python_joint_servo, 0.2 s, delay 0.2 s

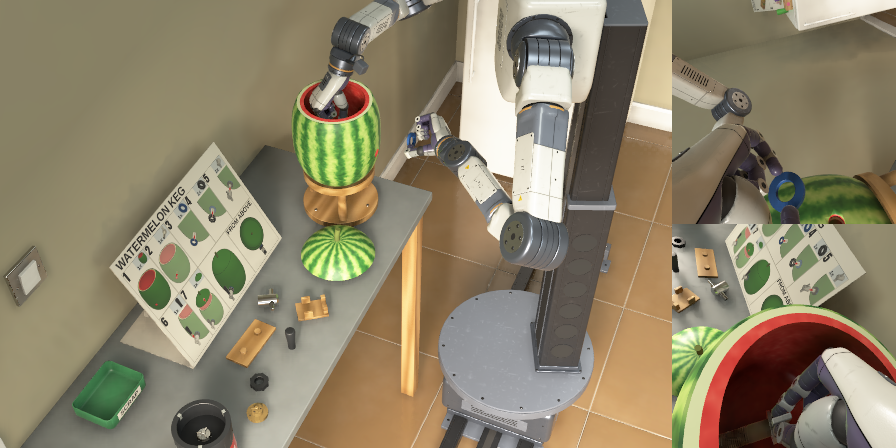R joints 52 23 -65 105 47 -82 49, 487 12 245, -28 8 -96, 89 39 -23, 0, tips 8 38 123, 17 52 125, 6 45 63, -10 43 55, -22 42 50. L joints 5 61 -64 137 -28 -10 -10, 320 50 242, 82 -38 -42, 36 92 -14, 19, tips 17 -22 107, 17 -70 108, 6 -44 67, -10 -41 60, -21 -40 54. Torso joints 920. Base. Camera 323 1679 1593, 8 -71 -70, -100 -6 -5
right.servo_j([0.909, 0.406, -1.127, 1.826, 0.821, -1.431, 0.862])
right.gripper.move(0.000)
right.move_thumb(0.008, 0.038, 0.123)
right.move_index(0.017, 0.052, 0.125)
right.move_middle(0.006, 0.045, 0.063)
right.move_ring(-0.010, 0.043, 0.055)
right.move_little(-0.022, 0.042, 0.050)
left.servo_j([0.090, 1.067, -1.118, 2.390, -0.484, -0.177, -0.183])
left.gripper.move(0.019)
left.move_thumb(0.017, -0.022, 0.107)
left.move_index(0.017, -0.070, 0.108)
left.move_middle(0.006, -0.044, 0.067)
left.move_ring(-0.010, -0.041, 0.060)
left.move_little(-0.021, -0.040, 0.054)
torso.move(0.920)
base.move(0.000, 0.000, 0.000)

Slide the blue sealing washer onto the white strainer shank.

right.servo_j([0.915, 0.396, -1.125, 1.797, 0.875, -1.427, 0.809])
right.move_thumb(0.011, 0.046, 0.121)
right.move_index(0.018, 0.044, 0.122)
right.move_middle(0.006, 0.044, 0.063)
right.move_ring(-0.010, 0.043, 0.056)
left.gripper.move(0.004)
left.move_thumb(0.016, -0.024, 0.106)
left.move_index(0.018, -0.066, 0.107)
